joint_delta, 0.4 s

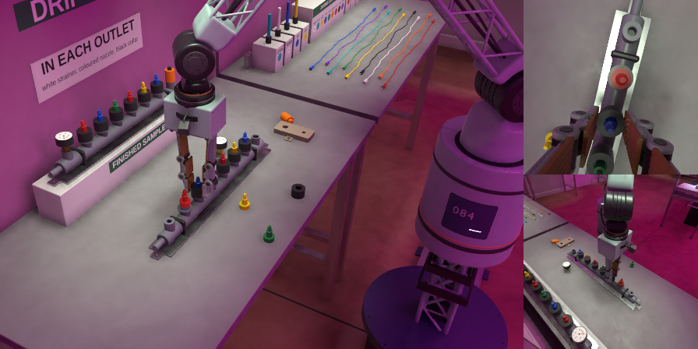R joints 51 41 100 0 39 -57, 525 -613 93, 0 0 -100, 10 -100 0, 35. Torso joints 132. Base. Camera 1437 -3 919, -73 -35 -59, -46 89 4

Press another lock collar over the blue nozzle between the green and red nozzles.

R500507502499490499491
